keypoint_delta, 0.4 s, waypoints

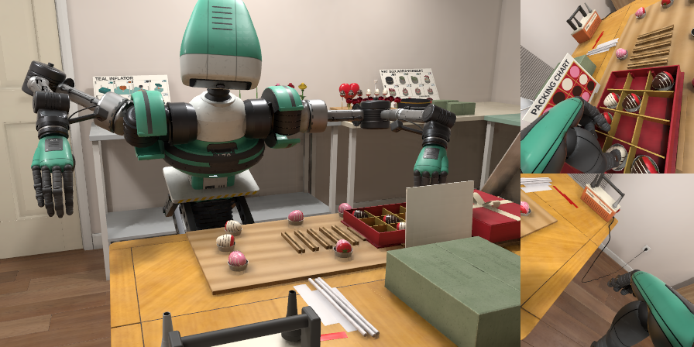R -409 301 931, 0 100 0, 34 0 -94, 96, tips 15 -12 123, 21 106 124, 4 106 125, -13 107 122, -28 104 102. L 394 363 1097, 0 100 0, 44 0 90, 19, tips 15 -23 124, 15 -70 126, 7 -45 66, -10 -41 58, -22 -41 52. Base. Camera 435, 0 25 97, 100 1 0

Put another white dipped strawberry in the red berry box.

R500500500 L348489484501501504499501495t500500500i500500500m499501508r500500504l501502506 B500500500
